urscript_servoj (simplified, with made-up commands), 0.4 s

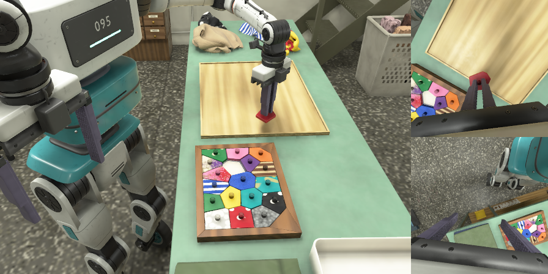R joints 114 75 -84 130 -65 108 -120, 299 -300 310, 0 0 -100, 0 100 0, 128. L joints 68 65 -76 104 79 -86 19, 436 343 89, 0 1 -100, 34 94 1, 13. Torso joints 401. Base. Camera 662 -503 687, -36 68 -64, 89 46 -2
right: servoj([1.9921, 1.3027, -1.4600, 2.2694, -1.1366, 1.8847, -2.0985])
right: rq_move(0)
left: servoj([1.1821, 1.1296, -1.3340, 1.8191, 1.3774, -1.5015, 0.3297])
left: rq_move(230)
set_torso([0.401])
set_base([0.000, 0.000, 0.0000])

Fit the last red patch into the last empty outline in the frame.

right: servoj([1.9914, 1.3043, -1.4606, 2.2703, -1.1377, 1.8832, -2.0997])
left: servoj([1.1663, 0.8721, -1.3204, 1.9035, 1.3112, -1.5961, 1.2822])
left: rq_move(255)
set_base([0.000, 0.000, -0.0001])
